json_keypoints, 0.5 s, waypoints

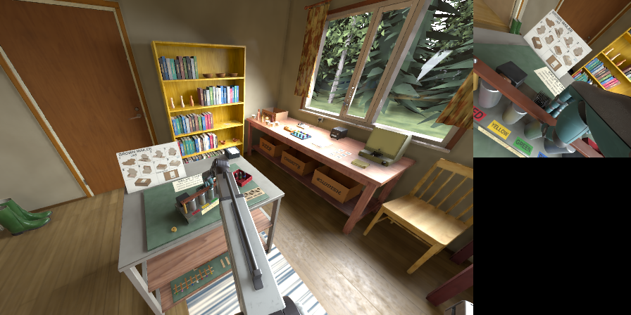R 706 -220 157, 2 -1 -100, 99 10 2, 19, tips 15 27 122, 23 62 123, 6 62 123, -8 28 65, -17 31 56. Base. Camera 24 114 797, 67 -54 -51, -63 -78 0
{"arm": {"points": [703.8, -218.8, 276.8, 686.9, -221.6, 156.5, 726.1, -217.7, 157.3], "thumb": [14.8, 27.4, 122.1], "index": [23.4, 61.6, 122.7], "middle": [6.1, 62.0, 123.0], "ring": [-8.1, 27.9, 65.3], "little": [-16.6, 31.1, 56.0]}, "base": [0.0, 0.0, 0.000]}

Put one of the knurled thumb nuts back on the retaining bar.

{"arm": {"points": [703.9, -218.8, 277.1, 679.3, -222.4, 156.6, 733.7, -216.9, 157.8], "thumb": [14.8, 21.5, 122.0], "index": [23.4, 71.0, 122.7], "middle": [6.1, 71.3, 123.0], "ring": [-8.0, 29.6, 70.6], "little": [-16.8, 31.1, 64.4]}, "base": [0.1, 0.0, 0.000]}
